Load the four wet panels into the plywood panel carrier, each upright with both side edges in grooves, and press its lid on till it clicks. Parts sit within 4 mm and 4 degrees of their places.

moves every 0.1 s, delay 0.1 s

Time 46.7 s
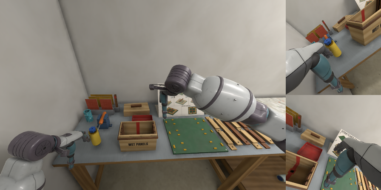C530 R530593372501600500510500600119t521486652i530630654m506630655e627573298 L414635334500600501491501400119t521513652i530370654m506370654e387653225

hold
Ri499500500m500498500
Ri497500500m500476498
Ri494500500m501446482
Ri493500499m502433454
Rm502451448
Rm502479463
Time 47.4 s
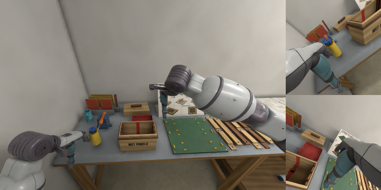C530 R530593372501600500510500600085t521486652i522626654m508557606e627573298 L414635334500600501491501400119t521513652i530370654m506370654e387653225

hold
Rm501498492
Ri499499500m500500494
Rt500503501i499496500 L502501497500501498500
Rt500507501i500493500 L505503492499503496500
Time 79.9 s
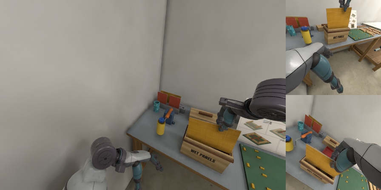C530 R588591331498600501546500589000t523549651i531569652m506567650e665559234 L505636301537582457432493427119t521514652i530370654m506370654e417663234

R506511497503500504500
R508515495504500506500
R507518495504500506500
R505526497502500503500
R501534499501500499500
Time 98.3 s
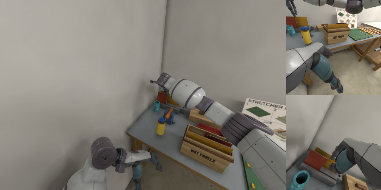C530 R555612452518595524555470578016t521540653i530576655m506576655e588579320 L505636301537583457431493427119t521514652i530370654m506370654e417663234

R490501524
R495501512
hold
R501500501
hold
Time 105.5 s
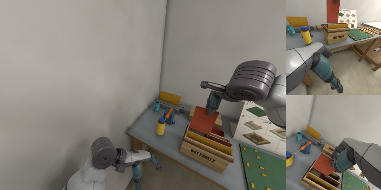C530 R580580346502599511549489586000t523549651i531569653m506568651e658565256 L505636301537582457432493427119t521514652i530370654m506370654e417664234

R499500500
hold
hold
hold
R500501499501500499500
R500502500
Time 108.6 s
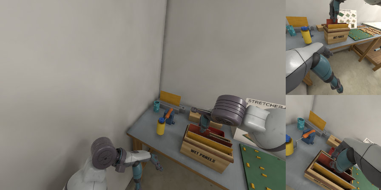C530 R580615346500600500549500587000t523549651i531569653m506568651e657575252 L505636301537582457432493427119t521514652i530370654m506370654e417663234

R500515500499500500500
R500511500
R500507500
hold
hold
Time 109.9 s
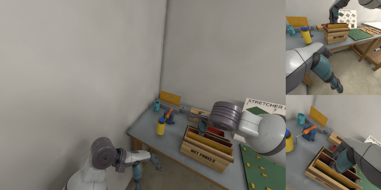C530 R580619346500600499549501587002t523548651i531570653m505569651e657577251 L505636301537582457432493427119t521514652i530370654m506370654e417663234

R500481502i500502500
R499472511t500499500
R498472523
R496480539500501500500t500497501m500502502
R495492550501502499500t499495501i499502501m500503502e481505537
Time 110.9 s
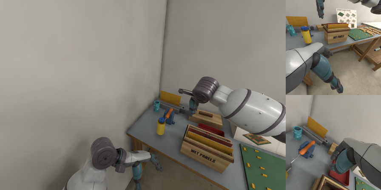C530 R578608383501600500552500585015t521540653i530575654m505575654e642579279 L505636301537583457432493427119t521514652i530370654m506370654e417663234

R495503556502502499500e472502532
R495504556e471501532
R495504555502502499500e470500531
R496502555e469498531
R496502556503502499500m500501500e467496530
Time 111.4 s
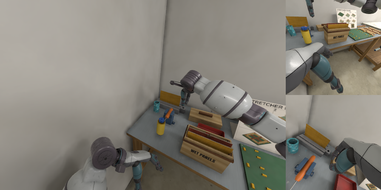C530 R576610412502600500555499584016t521540654i530576654m505576654e626579297 L505636301537583457432493427119t521514652i530370654m506370654e417663234

R495503556e465495530
R495503556e462493530
R495503555502502499500e459491529
R496502555503502499500e455489529
R495502553503502499500e453487528
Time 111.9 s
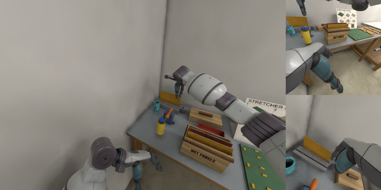C530 R574611444502600502557497582016t521540654i530576654m505576654e605574313 L505636301537583457431493427119t521514652i530370654m506370654e417664234

R496503550e452486526
R497503539502501499500e459487520
R499501527
R500500513503501499500
R501501504
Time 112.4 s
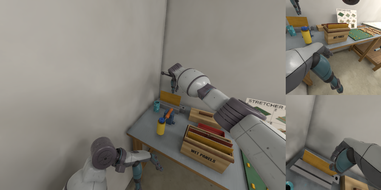C530 R573611458503600503558496581016t521540654i530576654m505577654e587567323 L505636301537582457431493427119t521514652i530370654m506370654e418663234

hold
hold
hold
hold
R499500501
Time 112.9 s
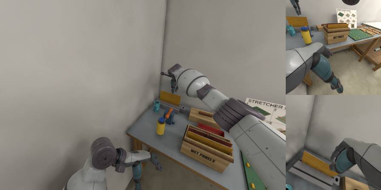C530 R573612458503600504559494581016t521540654i530576654m505577654e587568323 L505636301537582457432493427119t521514652i530370654m506370654e417663234

hold
hold
hold
R500508500
R499515499
R499520499
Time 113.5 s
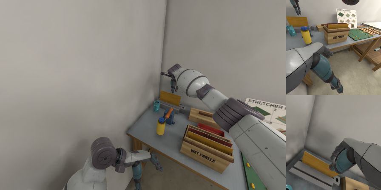C530 R573615458503600504559495581016t521540654i530576654m505577654e586570323 L505636301537582457432493427119t521514652i530370654m506370654e417664234

R500517500
R501516500
R500515500
R500509500
hold
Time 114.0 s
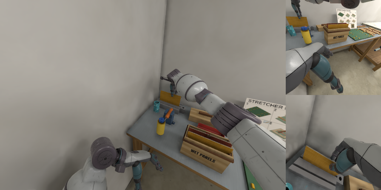C530 R573623458503600504559495581016t521540654i530576654m505577654e586573322 L505636301537582457432493427119t521514652i530370654m506370654e417664234

hold
hold
hold
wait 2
R501499499
hold
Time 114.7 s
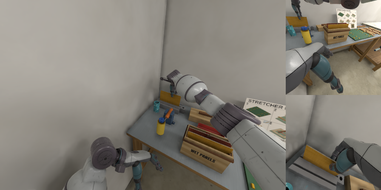C530 R573622458503600505559494581016t521540654i530576654m505577654e586573322 L505636301537582457432493427119t521514652i530370654m506370654e417663234

hold
hold
Rt501509499i500496500m500496500
Rt502516495i501491497m501492496
Rt503516495m501492496
Rt503515495i500491497m501492496
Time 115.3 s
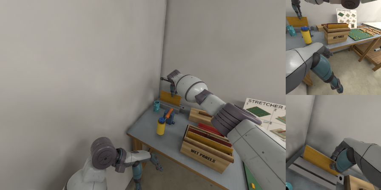C530 R573622458503600504559494581000t523550651i531570653m506571651e586573322 L505636301537582457432493427119t521514652i530370654m506370654e417663234

Rt502515494i499491497m500492496
Rt502516493
hold
hold
Rm501493496
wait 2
R500490500
R500478500
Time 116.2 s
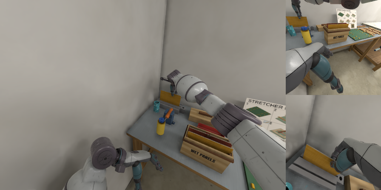C530 R573622458503600505559494581000t523551651i530570653m506570651e586573322 L505636301537582457432493427119t521514652i530370654m506370654e417664234

R500462500
R500452499e502475504
R500445497e505471504
R501443494
R503449485499499500500
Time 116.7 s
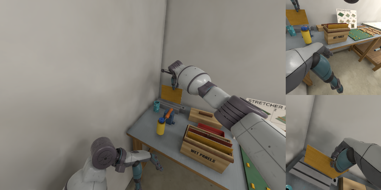C530 R573597457503600505559494581000t523551651i530570653m506569650e589562323 L505636301537582457432493427119t521514652i530370654m506370654e417664234

R505451477
R509458465499499500500
R511469456499498500500e545499480
R513482449499498500500e550505474
R514490446499498500500e548508471
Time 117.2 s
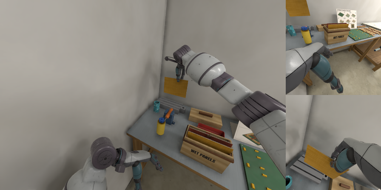C530 R576579441504600505557494582000t523551651i530570653m506569650e608559314 L505636300537582457432493427119t521514652i530370654m506370654e417663234

R514497444498498500500e545511469
R513499444498498501500e543511468
R513502444498498501500e540510467
R513501444498498500500e538507466
R513500444498498500500e536505465
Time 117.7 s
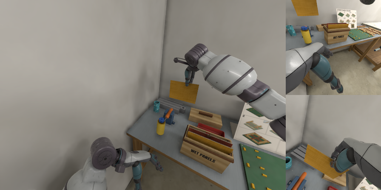C530 R583577410504600505553493584000t523551651i530570653m506569650e630565297 L505636301537582457432493427119t521514652i530370654m506370654e417663234

R513502444498498500500e534505464
R513501444498498501500e533503463
R513500444498498501500e532501461
R513502444498498500500e530500460
R514500444498498500500e529497458
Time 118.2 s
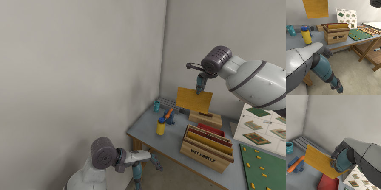C530 R588578384504600504551494586000t523551651i530570653m506569650e647566276 L505636301537582457432493427119t521514652i530370654m506370654e417663234

R513501444498498500500e528495456
R513501444498498500500e527493454
R513500446499498501500
R512500450499498501500
R509501461
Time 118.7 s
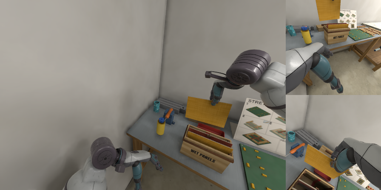C530 R594578355504600504547494588000t523551651i530570653m506569650e660562252 L505636301537582457432493427119t521514652i530370654m506370654e417664234

R506501473498499500500
R502501487
hold
hold
hold
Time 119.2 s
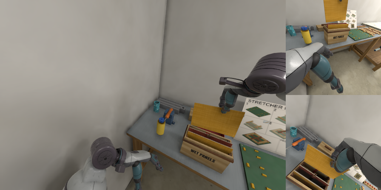C530 R596578345504600503546495589000t523551651i530570653m506569650e662560245 L505636301537582457432493427119t521514652i530370654m506370654e417664234

R501505497503501500500
R501510495505501500500
R501515495504500500500
R500515497502500500500
R500512499
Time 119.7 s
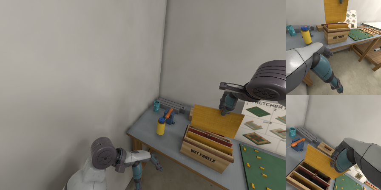C530 R596582344505600508547491588000t523551651i530570653m506569650e663561241 L505636301537582457432493427119t521514652i530370654m506370654e417664234

hold
hold
hold
R500502500
R500505500
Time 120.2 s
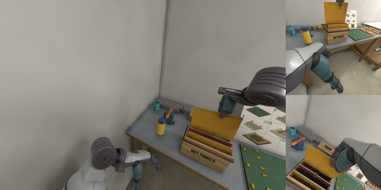C530 R596584344505600508547491588000t523551651i530570653m506569650e663561240 L505636301537582457432493427119t521514652i530370654m506370654e417663234

R500506500
R500506500
R500504500501500500500
R499504500
R498502501
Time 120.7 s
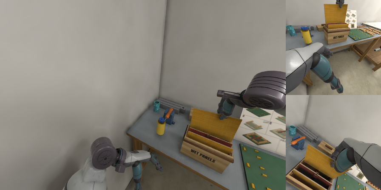C530 R596587344505600508547490588000t523551651i530570653m506569650e664562239 L505636301537582457432493427119t521514652i530370654m506370654e417663234

R497502502
R498501502
hold
hold
hold
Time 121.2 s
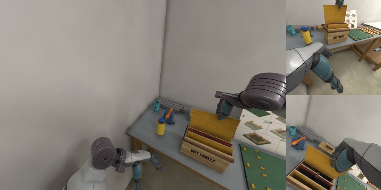C530 R596588345505600508547490588000t523551651i530570653m506569650e663563240 L505636301537582457432493427119t521514652i530370654m506370654e417663234

R499503500
R499506500501500501500
R499508500
R500508500
hold
R499502501
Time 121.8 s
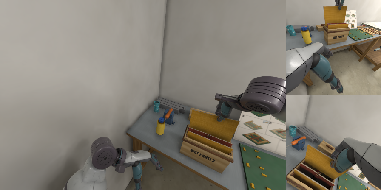C530 R596591345504599509547490588000t523551650i530570653m506569650e663563239 L505636301537582457432493427119t521514652i530370654m506370654e417664234

hold
hold
R503505498501500502500
R505511497503500504500
R507516495503500505500
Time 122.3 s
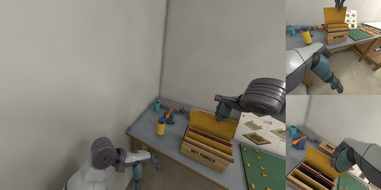C530 R596593344502599511547490588000t523551650i530570653m506569650e665562235 L505636301537582457432493427119t521514652i530370654m506370654e417663234

R508519495503500505500
R506527497501500504500
R502534500498500502500e501501494
R500537502493500499500
R500534504490499498500
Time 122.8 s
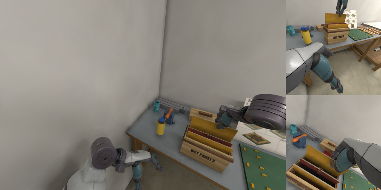C530 R598608343497600509548494588000t523551650i530570653m506569650e665562229 L505636300537582457432493427119t521514652i530370654m506370654e417664234

R499527503491499498500
R500520501495500498500
R500513499498500499500
R500510499
R500506500
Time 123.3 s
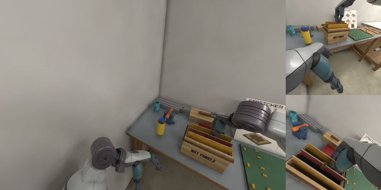C530 R598617343499600500547501588000t524551651i530570653m506569650e664567233 L505636300537582457432493427119t521514652i530370654m506370654e417663234

hold
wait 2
Rt501508497i500495498m500497498
Rt501500500i500499500m500499500
Rt500500499i499500500m500501500
Rt500501500i500499500m501500500
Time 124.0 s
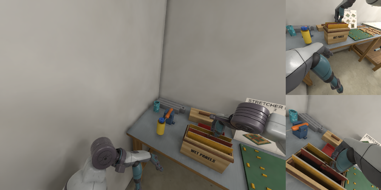C530 R598618343499600500547500588001t524549651i530571654m506569650e664567233 L505636300537582457432493427119t521514652i530370654m506370654e417663234

Ri500499500m500499500
Rt498493502i500503501m499507504
Rt498497501i499500500m499506504
R500495500t499499500m500502501
R500485500t501502500i500499500m501495497
R503475506t501499500i501502500m501497498
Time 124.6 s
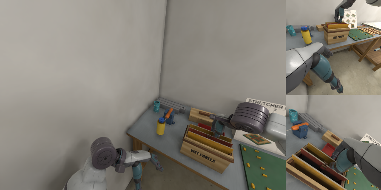C530 R598617343499600500547501588006t522546652i529572654m506574653e664566233 L505636300537582457432493427119t521514652i530370654m506370654e417663234

R508470516t501498500i501503500m500500499
R513476530t500494500i500505500m500506501
R518487543t499490501i500508501m500511502e493505524
R522497550t499489501i500508500m500510502e490508528
R524500552t499492501i500506500e489509528
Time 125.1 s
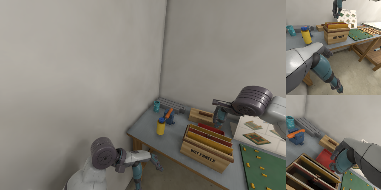C530 R605607357499600499547501588019t523539652i530579654m506579653e662568243 L505636301537582457432493427119t521514652i530370654m506370654e417663234

R523500552501501499500m499502501e488510529
R523501552e487509531
R523501552e485509531
R523502553t499499500e484508531
R523502553e483506532
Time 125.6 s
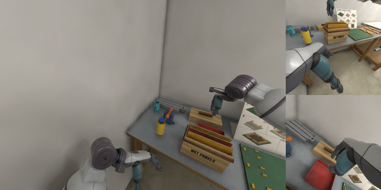C530 R619607386499600499547501588029t522534653i530583654m505583654e654572260 L505636301537583457432493427119t521514652i530370654m506370654e417663234

R523507552e481506533
R522513550m500501500e480507531
R521522546502501499500e480508527
R517536536
R512544525
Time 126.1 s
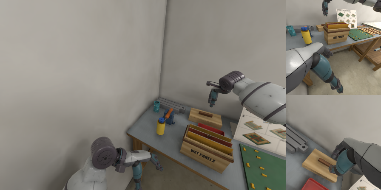C530 R629614408499600498548502588030t521533653i530583654m505584654e645576276 L505636301537582457432493427119t521514652i530370654m506370654e417663234

R506544513
R502535505
R501521500
hold
R500503499
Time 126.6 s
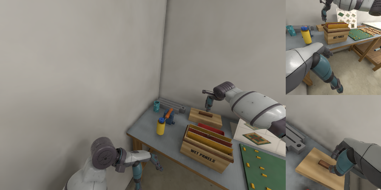C530 R632631413500600499548500588030t521533653i530583654m505584654e642582277 L505636301537582457432493427119t521514652i530370654m506370654e417664234

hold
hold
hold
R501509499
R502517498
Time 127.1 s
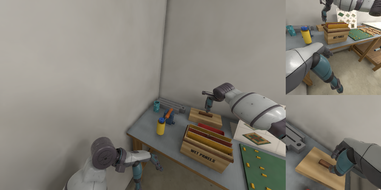C530 R632631413500600500548500588030t521533653i530583654m505584654e642583277 L505636301537582457432493427119t521514652i530370654m506370654e417663234

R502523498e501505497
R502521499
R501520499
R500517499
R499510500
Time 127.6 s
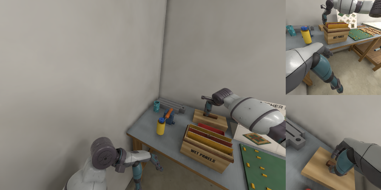C530 R632642412500600500548500588030t521533653i530583654m505584654e641586276 L505636301537582457432493427119t521514652i530370654m506370654e417663234

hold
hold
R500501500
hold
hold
